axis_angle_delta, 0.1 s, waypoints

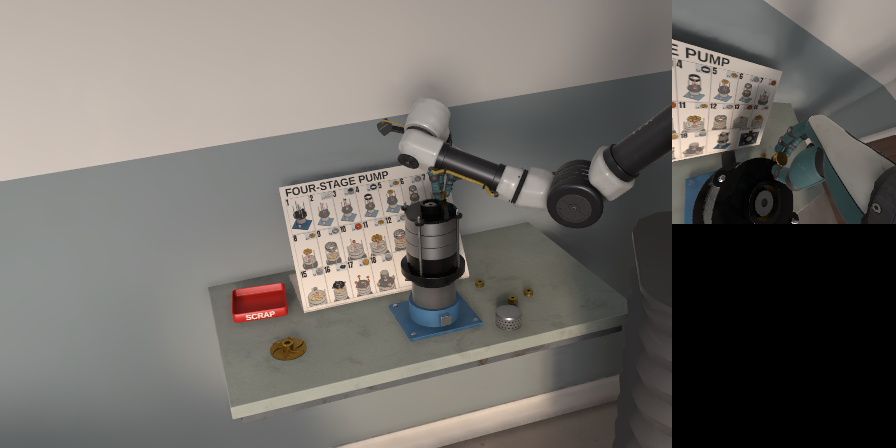R 502 -436 282, 1 0 -100, -18 -98 0, 17, tips 15 30 125, 24 61 126, 7 62 126, -10 40 66, -22 39 59. Base. Camera 259 943 880, 30 -85 -43, -95 -29 -9

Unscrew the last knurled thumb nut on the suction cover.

position: 0.0 0.0 0.0; rotation: 0.01 0.00 1.00 35.2; gripper: 0.0; thumb: 0.2 1.8 -0.6; index: -0.2 -0.9 -0.3; middle: -0.1 -0.8 -0.3; ring: 0.0 0.0 -0.3; little: 0.1 0.0 -0.3
base: 0.0 0.0 0.0
